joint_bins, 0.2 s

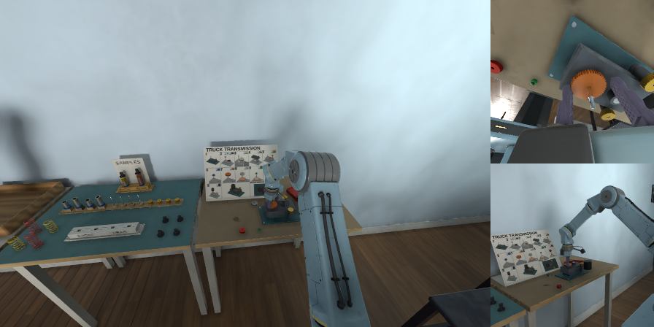R joints 7 44 8 85 -23 59 -52, 645 -15 883, 0 0 -100, 65 -76 0, 53. Torso joints 477. Camera 30 174 1489, 86 -10 -51, -11 -99 0

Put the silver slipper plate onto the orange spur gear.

128 127 128 128 128 128 128 211 128
